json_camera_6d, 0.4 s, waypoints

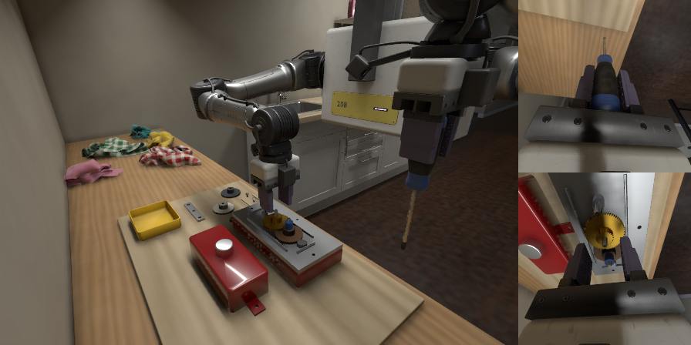R 38 64 594, 4 92 40, 82 -25 51, 42. L 209 -32 332, 3 92 40, 82 -25 51, 29. Base. Camera 427, -3 -92 -40
{"right": {"position": [0.038, 0.064, 0.594], "rotation": [-0.568, -0.309, 0.763, 0.822, -0.253, 0.510], "gripper": 0.042}, "left": {"position": [0.209, -0.032, 0.332], "rotation": [-0.568, -0.311, 0.762, 0.822, -0.251, 0.510], "gripper": 0.029}, "base": [0.000, 0.000, 0.000]}

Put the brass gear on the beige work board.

{"right": {"position": [0.039, 0.100, 0.610], "rotation": [-0.568, -0.309, 0.763, 0.822, -0.251, 0.511], "gripper": 0.042}, "left": {"position": [0.209, -0.032, 0.332], "rotation": [-0.568, -0.311, 0.762, 0.822, -0.251, 0.510], "gripper": 0.000}, "base": [0.000, 0.000, 0.000]}
